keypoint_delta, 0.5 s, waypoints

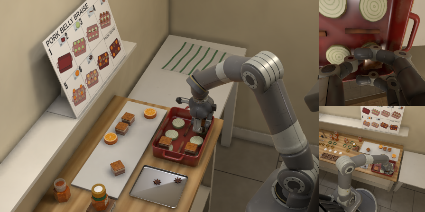R 165 1320 1443, 9 97 22, 34 -24 91, 41, tips 0 -32 176, 30 -21 141, 0 32 182, -30 -21 141. Base. Camera 1376, -1 65 76, 100 1 0

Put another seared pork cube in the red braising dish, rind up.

R500500500493506481507496518t500486500i500500500m500507499r500500500 B500500500
